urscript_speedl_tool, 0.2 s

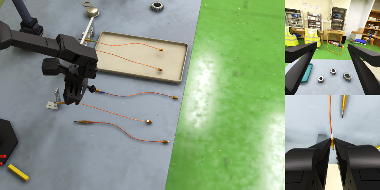R -208 1099 981, -40 92 1, -1 0 -100, 7. L 16 899 1704, 96 0 -28, -28 -4 -96, 66. Camera 1169, 2 74 68, 100 -2 0

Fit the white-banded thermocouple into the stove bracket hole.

speedl(in_tool([0.090, -0.074, -0.087, 0.27, 0.01, 0.59]), a=5) # right
rq_move(255) # right
speedl(in_tool([0.000, 0.000, 0.000, 0.00, 0.00, 0.00]), a=5) # left
rq_move(0) # left
